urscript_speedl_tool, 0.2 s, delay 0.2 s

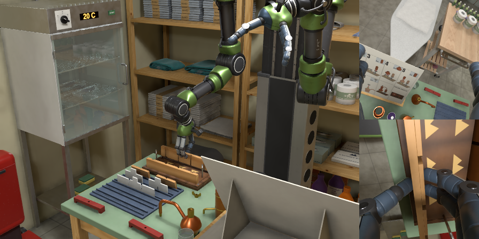R 10 770 1594, -5 100 -6, -60 -8 -80, 9, tips 0 -14 145, 12 12 147, -12 11 147. L 200 216 1060, -47 59 -66, -88 -28 38, 126, tips 0 75 145, 12 -74 147, -12 -74 147. Base. Camera 1626, -1 36 93, 100 2 0

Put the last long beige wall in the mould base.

speedl(in_tool([-0.003, -0.003, 0.032, 0.10, 0.04, -0.04]), a=5) # right
rq_move(255) # right
set_thumb([0.000, 0.000, 0.000]) # right
set_index([0.000, 0.000, 0.000]) # right
set_middle([0.000, 0.000, 0.000]) # right
speedl(in_tool([0.000, 0.000, 0.000, 0.00, 0.00, 0.00]), a=5) # left
rq_move(0) # left
set_thumb([0.000, 0.000, 0.000]) # left
set_index([0.000, 0.000, 0.000]) # left
set_middle([0.000, 0.000, 0.000]) # left
set_base([0.000, 0.000, 0.00])
